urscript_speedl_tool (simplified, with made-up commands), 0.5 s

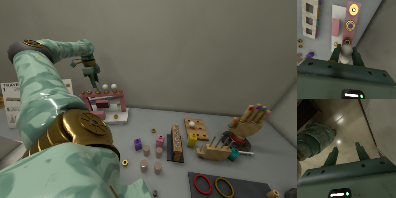R 416 421 -273, -1 100 0, 89 0 -46, 54. L -336 303 613, 1 100 -1, -3 1 100, 34. Base. Head 58 34. Camera 565, 0 56 83, 100 0 0

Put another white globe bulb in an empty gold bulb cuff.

right: speedl(in_tool([0.000, 0.000, 0.000, 0.00, 0.00, 0.00]), a=5)
right: rq_move(129)
left: speedl(in_tool([0.006, 0.005, 0.022, 0.00, 0.00, 0.00]), a=5)
left: rq_move(255)
set_base([0.000, 0.000, 0.000])
set_head([0.00, 0.00])
